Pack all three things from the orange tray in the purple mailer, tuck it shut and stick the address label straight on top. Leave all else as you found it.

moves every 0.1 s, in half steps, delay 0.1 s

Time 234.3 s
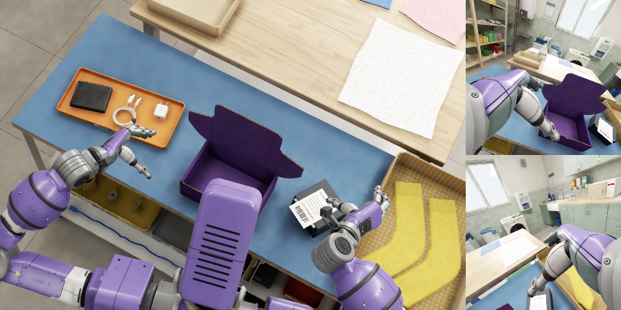C563 R594852401494564576598488517096t515488623i521606624m504606625r487607622e615846303 L471871436577564499499500400096t515512623i521394624m504394625r487393622e384880370

hold
B500501499
B499504498
B499508496
B498513494
B498517491
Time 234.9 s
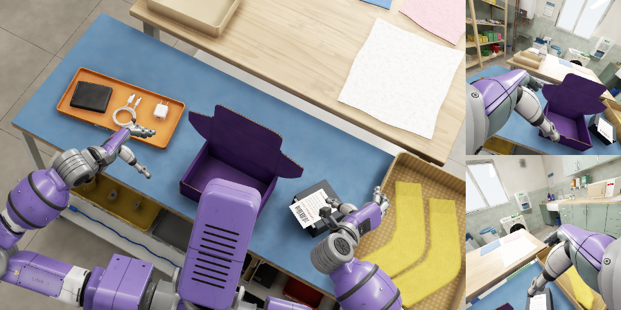C563 R592852401495564576598488516096t515488623i521606624m504606625r487607622e612846302 L470871437577564498498500400096t515512623i521394624m504394625r487393622e382880372

B498521489
B497524488
B496527487
B496530485
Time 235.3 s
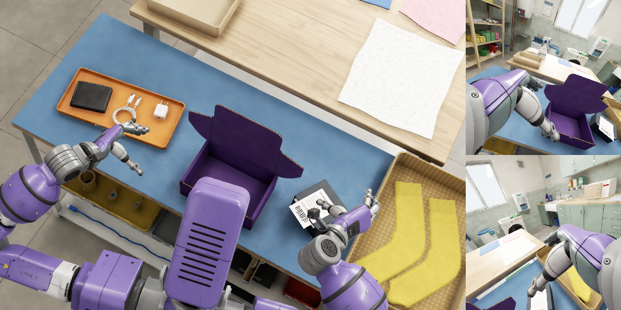C563 R586852399497564576598488513096t515488623i521606624m504606625r487607622e602846300 L464871439577564496494500400096t515512623i521394624m504394625r487393622e374880377

B496532483
B496534482
B496536481
B496537481
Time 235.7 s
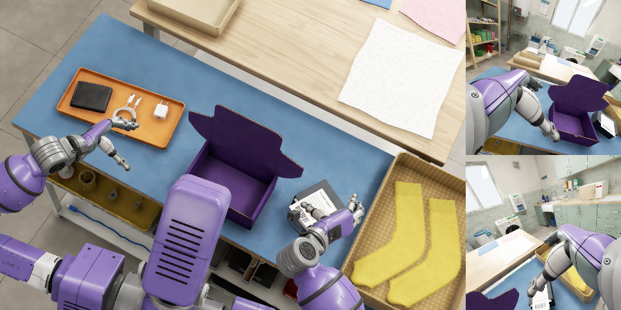C563 R574852396502564576599488507096t515488623i521606624m504606625r487607622e586846296 L456871443577564491489500401096t515512623i521394624m504394625r487393622e363880386

B495539480
B495539480
B495539480
B496538481
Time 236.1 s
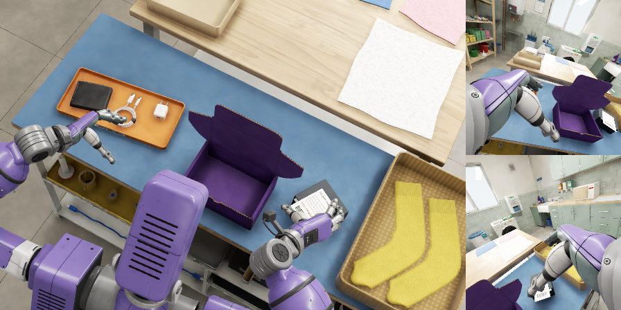C563 R563852394506564576599488502096t515488623i521606624m504606625r487607622e568846293 L447871447576564487483500401096t515512623i521394624m504394625r487393622e350880396

B496537481
B496535482
B496533483
B496531484
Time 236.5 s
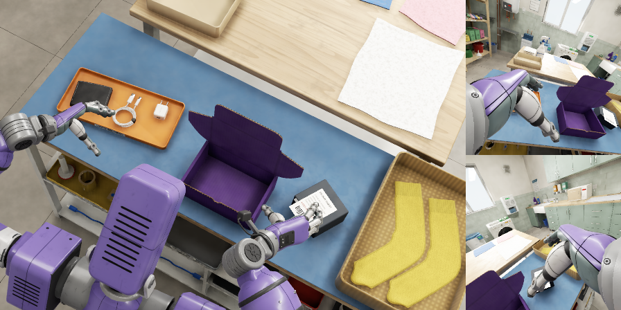C563 R552852393510564576599488497096t515488623i521606624m504606625r487607622e552846292 L439871452575564483478500402096t515512623i521394624m504394625r487393622e340880406

B496529485
B497525487
B497522489
B498518490
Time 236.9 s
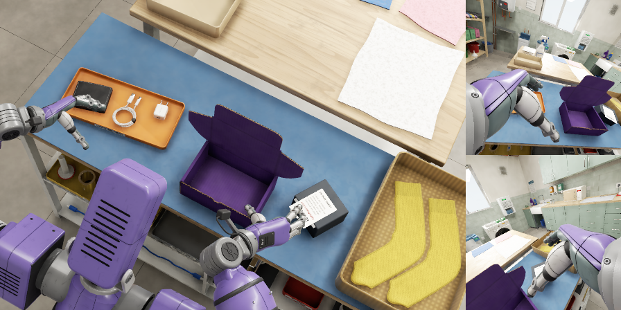C563 R544852392514564575599488492096t515488623i521606624m504606625r487607622e539846291 L433871456574564480474500404096t515512623i521394624m504394625r487393622e332880414

B498515492
B499510495
B499506497
hold
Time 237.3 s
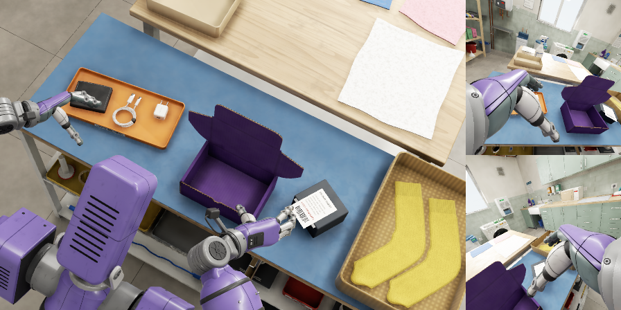C563 R539852392515564575599488490096t515488623i521606624m504606625r487607622e534846291 L431871458574564478472500404096t515512623i521394624m504394625r487393622e329880418

hold
hold
hold
hold
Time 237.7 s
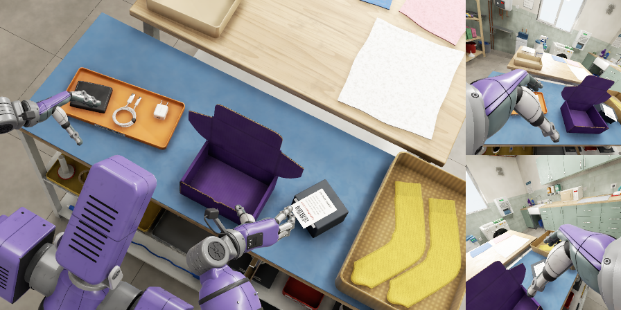C563 R540852391515564575599488490096t515488623i521606624m504606625r487607622e534846291 L431871458574564478472500404096t515512623i521394624m504394625r487393622e329880418

hold
Ri499500500m500491500r500498500
Ri497500500m500470494r500475500
Ri495500500m501447474r501445484
Ri495500500m502450453r502441458
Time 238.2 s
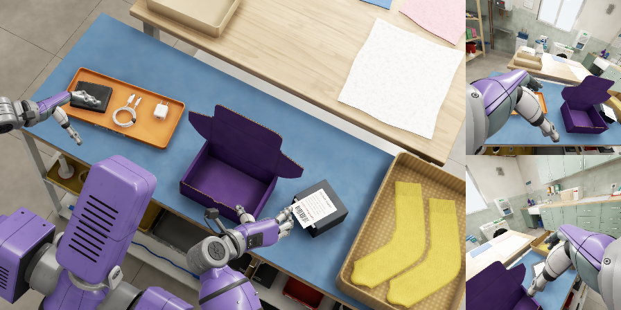C563 R539852391515564575599488490086t515488623i518605624m504573617r488577620e534846291 L431871458574564478472500404096t515512623i521394624m504394625r487393622e329880418

Rm502471458r503463446
Rm501491476r501490465
Rr501499485
Rm500500498r500500496
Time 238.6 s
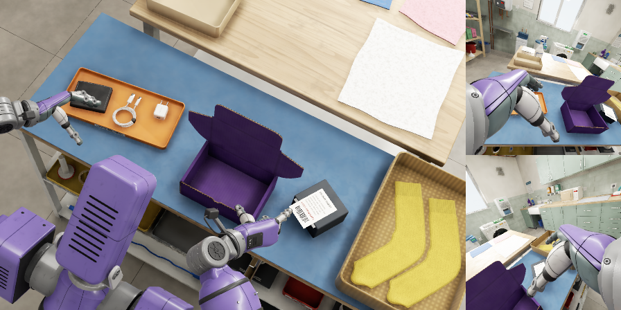C563 R539852391515564575599488490072t515488623i515605624m506543575r490541569e534846291 L431871458574564478472500404096t515512623i521394624m504394625r487393622e329880418

Rm500500499
hold
Li499500500m500510500r500504501
Li497500500m500534493r500524499
Li495500500m501555471r501558481
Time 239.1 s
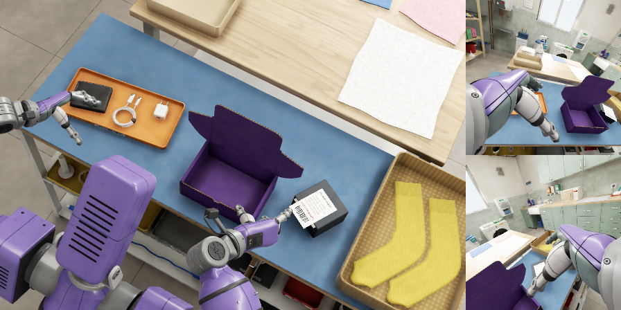C563 R539852391515564575599488490072t515488623i515605624m506543575r490541567e534846291 L431871458574564478472500404096t515512623i520394624m504408624r487401623e329880418

Li495500500m502548457r502559455
Lm502526462r503537450
Lm501507480
Lm501503492
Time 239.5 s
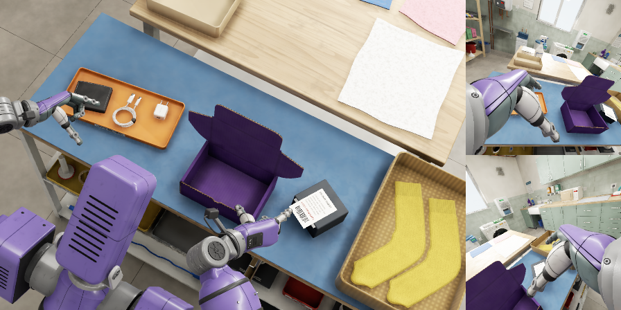C563 R539852391515564575599488490072t515488623i515605624m506543575r490541567e534846291 L431871458574564478472500404072t515512623i515395624m506456581r490460575e329880418

Lm500500495r500500495
Lm500500496r500499496
hold
R502498502500498498500
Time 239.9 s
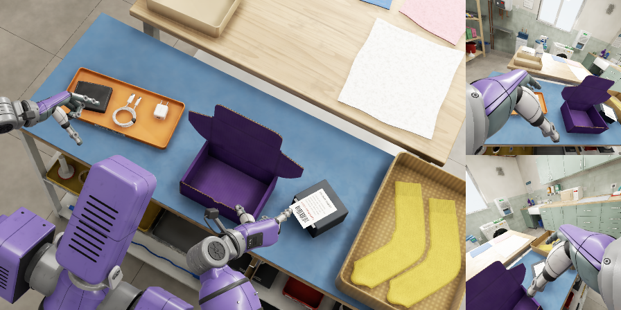C563 R539852391515564575599488490072t515488623i515605624m506543575r490541567e534846291 L431871458574564478472500404072t515512623i515395624m506456575r490460567e329880418

R505494506502496496500
R507488509501492492500
R509482511501488486500
R514476515502484482500e506512495
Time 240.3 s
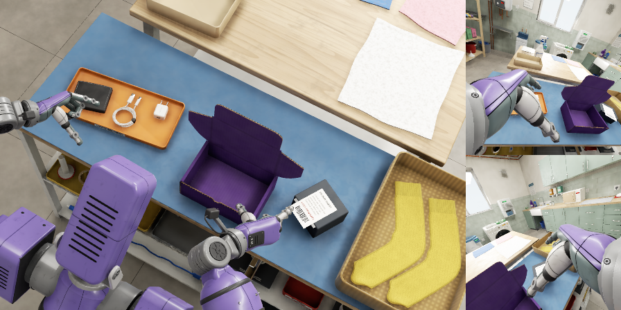C563 R541850393515564576599484494072t515488623i515605624m506543575r490541567e535847291 L431871458574564478472500404072t515512623i515395624m506456574r490459566e329880418

R516468518503482475500e505514493
R520462518503480470500e510520495
R524458518502478462500e512524497
R526454517501478456500e514528497
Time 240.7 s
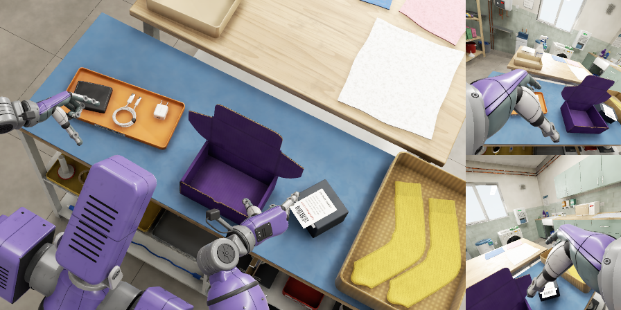C563 R544843397516560579593464508072t515488623i515605624m506543574r490541567e537851290 L431871458574564478472500404072t515512623i515395624m506456574r490459566e329880418

R530450515501480450500e516530498
R532448513500482440500e518534498
R533446511499484432500e518536498
R535448506496486424500e520544498
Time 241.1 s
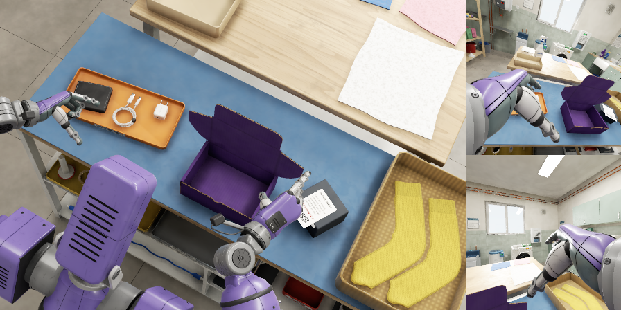C563 R551832400527552581569431521072t515488623i515605624m506543574r490541566e540857289 L431871458574564478472500404072t515512623i515395624m506456574r490459566e329880418

R539448504493492416500
R536452500493498412500
R534460498490504407500
R532466499489510401500
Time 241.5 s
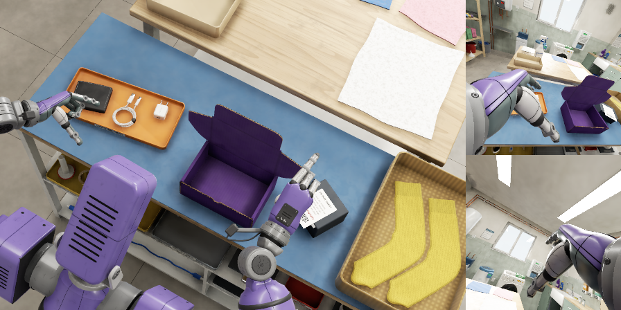C563 R560820401550532580515405528072t515488623i515605624m506543574r490541566e544867290 L431871458574564478472500404072t515512623i515395624m506456574r490459566e329880418

R530476501487516393500
R526486503486522391500
R519496506486526389500
R511508513484530385500
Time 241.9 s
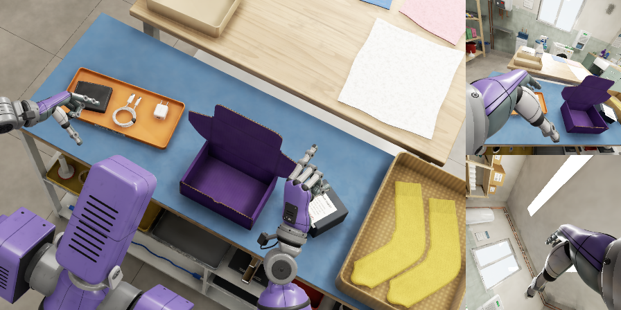C563 R567814401570490571448425541072t515488623i515605624m506543574r490541566e548877293 L431871458574564478472500404072t515512623i515395624m506456574r490459566e329880418

R504518520483532381500
R495532527483534379500
R487546534485532377500
R478554537485530377500e513540531
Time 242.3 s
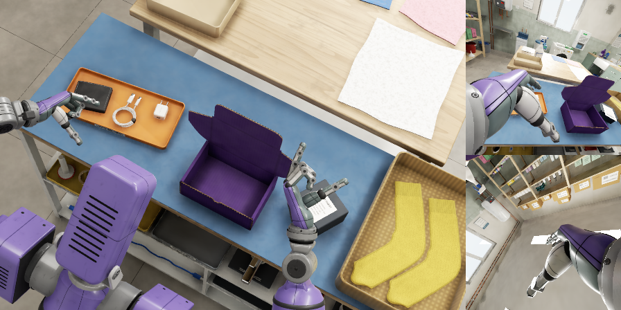C563 R566817405553439559423494563072t515488623i515605624m506543574r490541566e552887299 L431871458574564478472500404072t515512623i515395624m506456574r490459566e329880418

R472564541485526375500e511530529
R466572542485522375500e509526527
R464582542487518377500e507526527
R468590542487514377500e507520529 Le500496498
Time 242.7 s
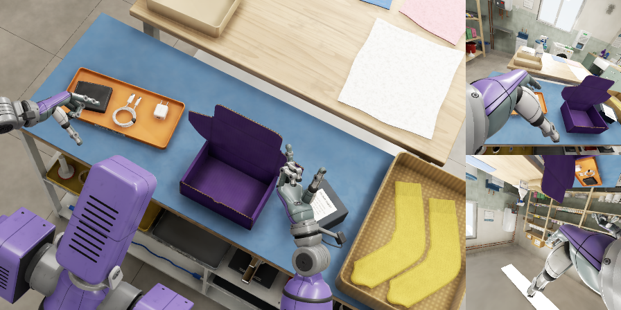C563 R557831414495422562463559572072t515488623i515605624m506543574r490541566e554894306 L431871458574564478472500404072t515512623i515395624m506456574r490459566e329880417

R474594539485510379500
R482596534483506379500
R491590527482502387500
R502590522480498391500
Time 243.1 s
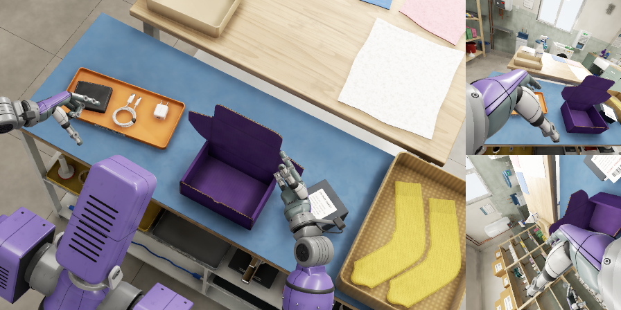C563 R550856423438468571538568563072t515488623i515605624m506543574r490541566e555896312 L431871458574564478472500404072t515512623i515395624m506456574r490459566e329880418

R512586517479496400500
R521582512476494406500
R529572507475494414500
R532562501476492422500
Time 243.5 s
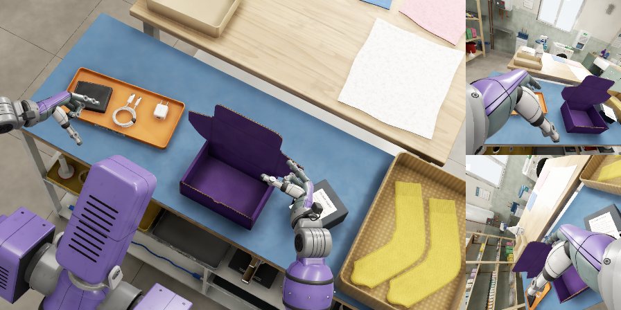C563 R553873425431520570570542557072t515488623i515605624m506543574r490541566e556896317 L431871458574564478472500404072t515512623i515395624m506456574r490459566e329880418

R534554496474492430500
R536544494476494440500e502502520
R535536492476494448500e502504520
R531528491479496458500
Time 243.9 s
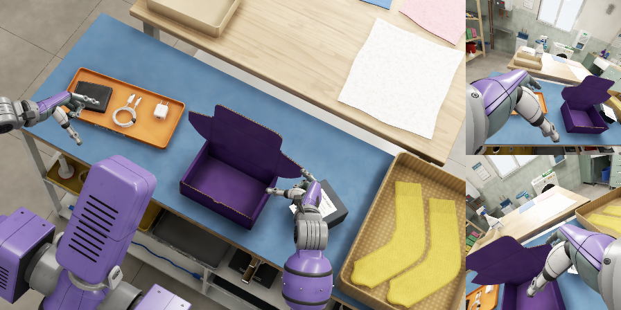C563 R561886424448562559581514557072t515488623i515605624m506543574r490541566e557896321 L431871458574564478472500404072t515512623i515395624m506456574r490459566e329880417

R527522491482496466500
R519514492485496473500
R515512494488498481500
R510506497493500489500
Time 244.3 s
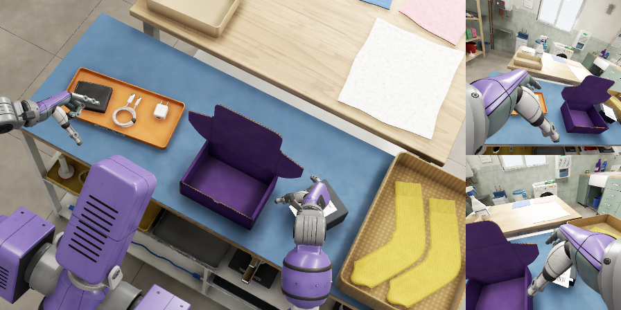C563 R567891422464580548581501559072t515488623i515605624m506543574r490541566e557895322 L431871458574564478472500404072t515512623i515395624m506456574r490459566e329880417

hold
hold
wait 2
L500500502
L501498506504500500500
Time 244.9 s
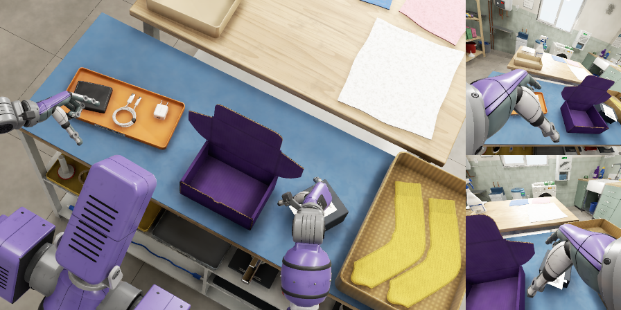C563 R568891422467582546581500558072t515488623i515605624m506543574r490541566e557895322 L431871458574564478472500404072t515512623i515395624m506456574r490459566e329880418

L501496510510500499500
L504494516516500498500
L505490524522498498500
L505486530528498499500
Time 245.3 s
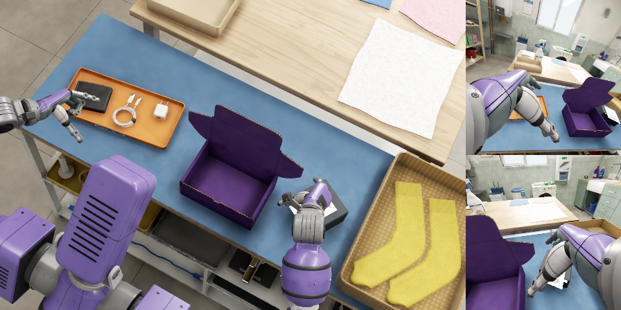C563 R568891422467582547581500558072t515488623i515605624m506543574r490541566e557895322 L431870461574565484472508404072t515512623i515395624m506456574r490459566e329880418

L506482534532498499500
L508478535540500498500
L508476537544500499500
L508472537550500501500
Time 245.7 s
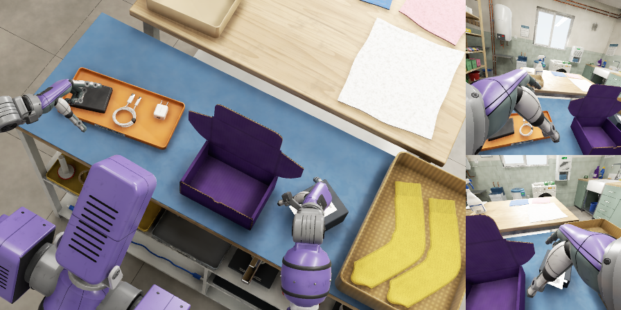C563 R568891422467582547581500558072t515488623i515605624m506543574r490541566e557895322 L433866469575566501472533410072t515512623i515395624m506456574r490459566e330882420

L510466537557500502500
L512462535563500503500
L513456531567500505500
L516454522573500508500e510508515
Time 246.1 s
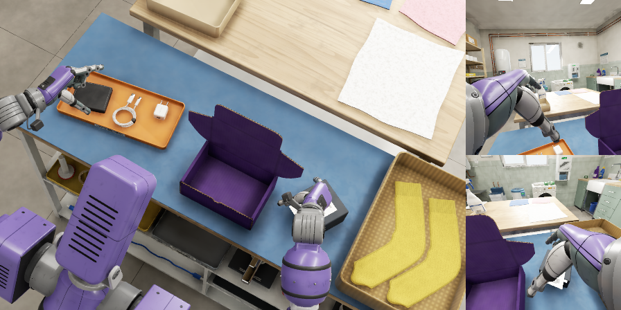C563 R568891422467582547581500558072t515488623i515605624m506543574r490541566e557895322 L435858478573561529470568433072t515512623i515395624m506456574r490459566e333884423

Re502502502 L520454514577502510500e507504513
L523454504582504513500e509504513
L525454493586504515500e512508517
L530462483590504519500e512506517
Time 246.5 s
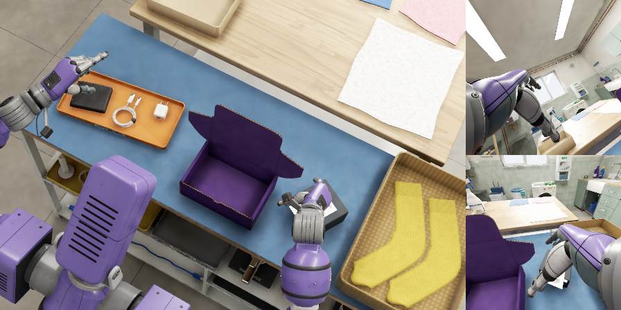C563 R568891422467582547581500558072t515488623i515605624m506543574r490541566e557895323 L439847481570541559462591482072t515512623i515395624m506456574r490459566e335885426

L535468470593504522500e512502519
L542476459597506524500e516500520
L545488451599508526500
L548506443602508529500
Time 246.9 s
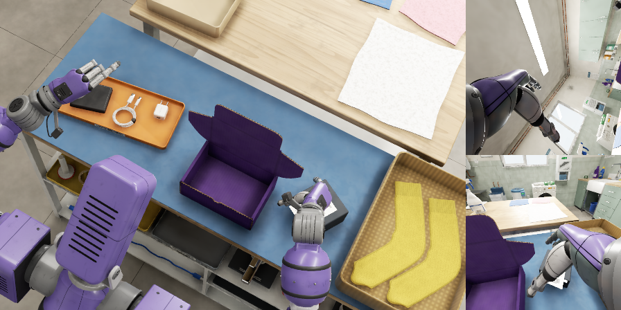C563 R568891422467582547581500558072t515488623i515605624m506543574r490541566e557895323 L447840474568504573448573545072t515512623i515395624m506456574r490459566e338886430

L548522441602508531500
L550540436604512535500
L548558441603514537500
L545572447601514538500
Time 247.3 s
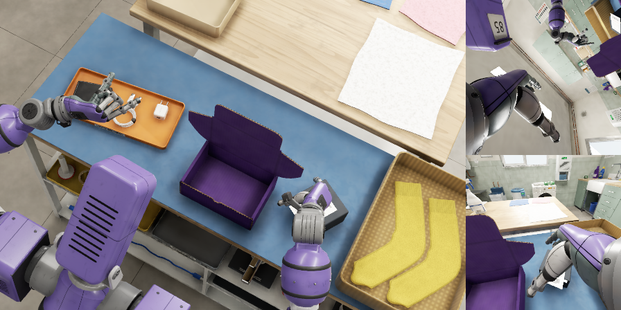C563 R568891422467582547581500558072t515488623i515605624m506543574r490541566e557895323 L458844461577470557443507582072t515512623i515395624m506456574r490459566e342885434

L540588456601516540500
L533600466599516544500
L524606481597518546500
L514608497594518548500
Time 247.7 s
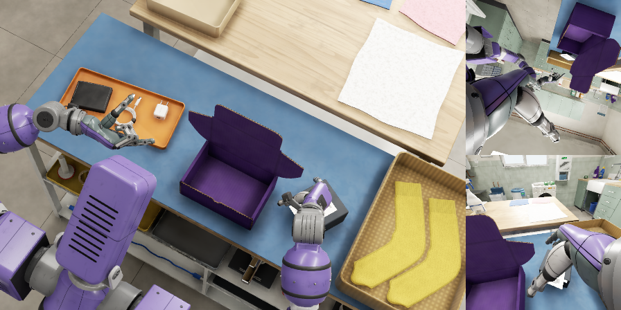C563 R568891422467582547581500558072t515488623i515605624m506543574r490541566e557895323 L467867450594468515465427559072t515512623i515395624m506456574r490459566e346885438

L503610512592518549500
L493604527586518551500
L484598540582516554500e520484514
L477584551576514552500e517484512
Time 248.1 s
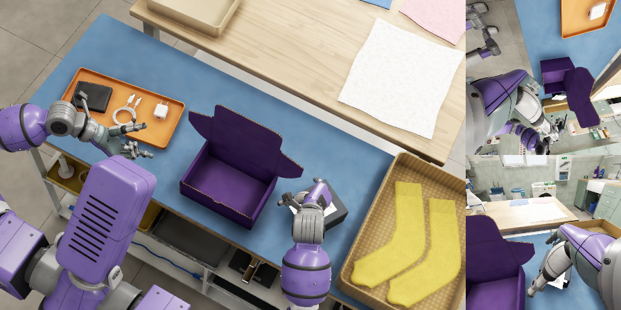C563 R568891422467582547581500558072t515488623i515605624m506543574r490541566e557895323 L467888453600498493499400508072t515512623i515395624m506456574r490459566e350883441

L470570558574512552500e519484512
L465558564568510551500e517486510
L461542569564508550500e519488510
L461530567557504548500e517488510
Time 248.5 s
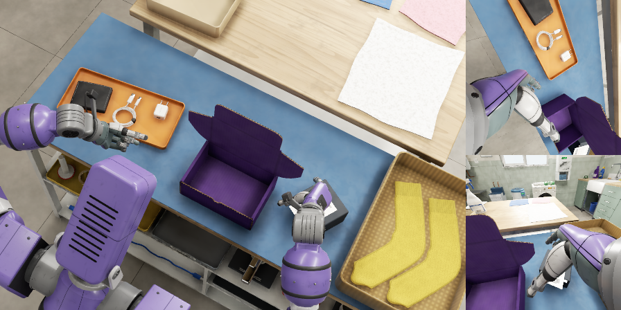C563 R568891422467582547581500558072t515488623i515605624m506543574r490541566e557895323 L459905466591540493533416456072t515512623i515395624m506456574r490459566e353881443

L459518565553502547500e515486508
L458506561549500543500
L462498554542498540500
L465490548538496536500
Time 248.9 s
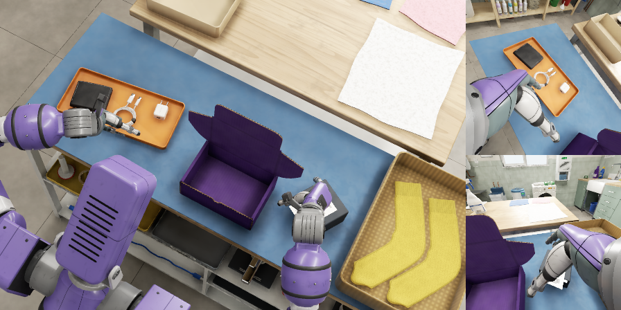C563 R568891422467582547581500558072t515488623i515605624m506543574r490541566e557895323 L449909480573567512554454430072t515512623i515395624m506456574r490459566e356878444

L468486544533496531500
L474484535527496525500
L477484529523496524500
L480486522520496520500
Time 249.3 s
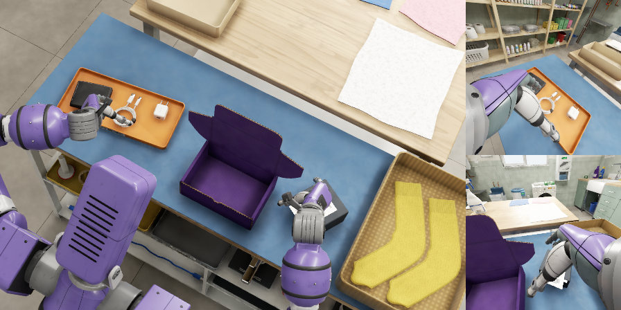C563 R568891422467582547581500558072t515488623i515605624m506543574r490541566e557895323 L442906490556577530563485424072t515512623i515395624m506456574r490459566e358877445

L486488518516496514500
L489490511511498509500
L495494507507498505500
hold
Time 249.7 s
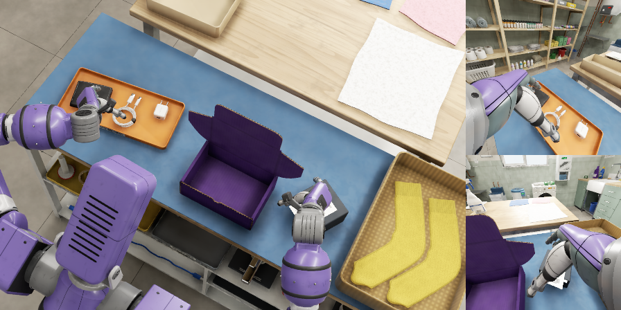C563 R568891422467582547581500558072t515488623i515605624m506543574r490541566e557895323 L439904493547579539565499424072t515512623i515395624m506456574r490459566e359876446

L500500500
hold
hold
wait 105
L484514518500516504500
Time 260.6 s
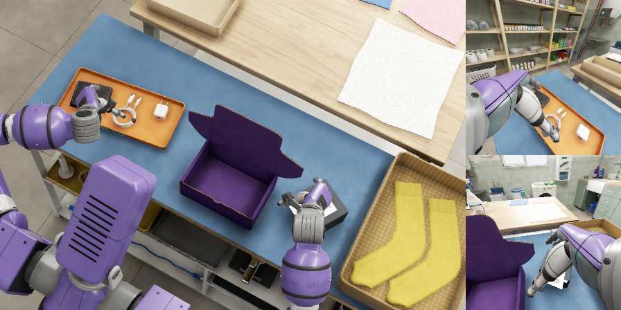C563 R568891422467582547581500558072t515488623i515605624m506543574r490541566e557895323 L438904494547579540566500424072t515512623i515395624m506456574r490459566e359876446

L470526535499530508500
L460534544497536508500
L462532544499536508500
L464532544499536508500
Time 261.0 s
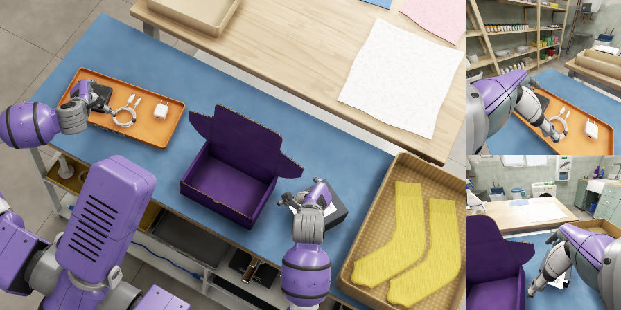C563 R568891422467582547581500558072t515488623i515605624m506543574r490541566e557895323 L432910501550582527546502411072t515512623i515395624m506456574r490459566e349881440

L464532544499536508500
L464532544499536508500
L462534544497536508500
L464532542497536508500
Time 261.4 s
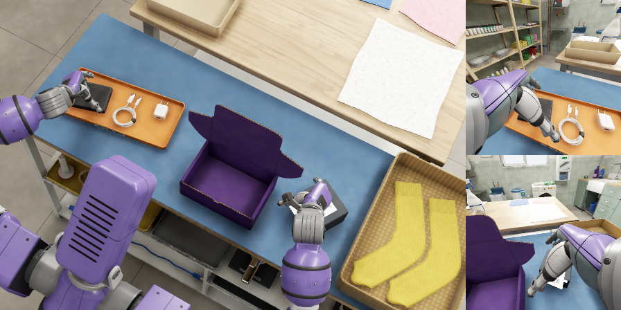C563 R568891422467582547581500558072t515488623i515605624m506543574r490541566e557895323 L424917510549586512520502402072t515512623i515395624m506456574r490459566e344884436

L464534542499536508500
L464534544499536508500
L464532544499534508500e513500513
L466532542499534508500e522498520
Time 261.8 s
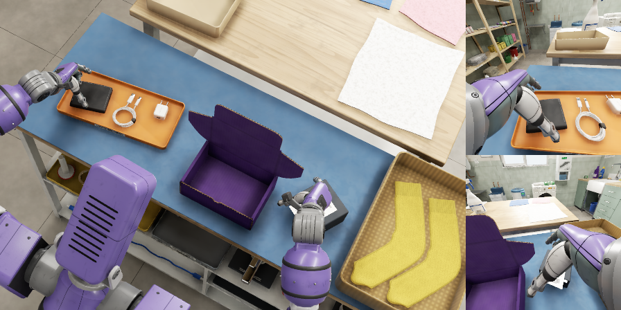C563 R568891422467582547581500558072t515488623i515605624m506543574r490541566e557895323 L417925519545589497493501400072t515512623i515395624m506456574r490459566e345885437

L470528539501532508500
L480518524501520506500
L491506509500508502500
L500500500
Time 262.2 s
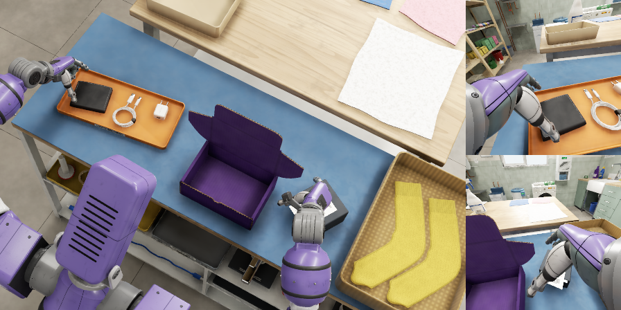C563 R568891422467582547581500558072t515488623i515605624m506543574r490541566e557895323 L412929524541591490478500402072t515512623i515395624m506456574r490459566e349885440

hold
hold
hold
hold
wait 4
